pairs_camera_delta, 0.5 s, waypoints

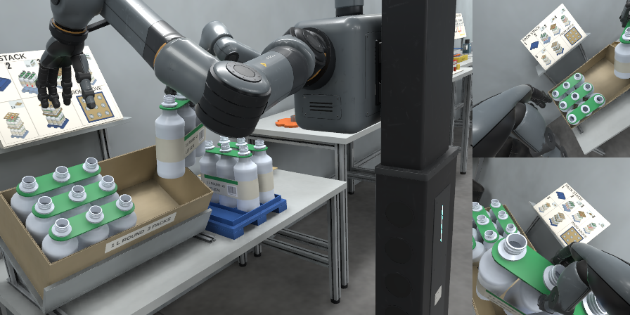R -164 -170 1308, -2 93 37, -95 -13 27, 41, tips 17 15 123, 26 74 124, 6 70 124, -15 77 121. L -325 -113 871, 9 96 28, 75 12 -65, 96, tips 17 13 122, 29 -106 123, 6 -107 125, -18 -107 121. Base. Camera 669, -9 -96 -28

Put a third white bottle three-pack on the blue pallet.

R: position x=+51 y=-37 z=+72 rotation rx=-0.8 ry=-30.8 rz=-14.7 grip=-15 thumb thumb_x=+1 thumb_y=+13 thumb_z=-1 index index_x=-1 index_y=-9 index_z=-1 middle middle_x=+0 middle_y=-3 middle_z=-1 ring ring_x=+0 ring_y=-1 ring_z=+0 | L: position x=+0 y=+0 z=-1 | base forward=+0 left=+0 turn_left=+0.0
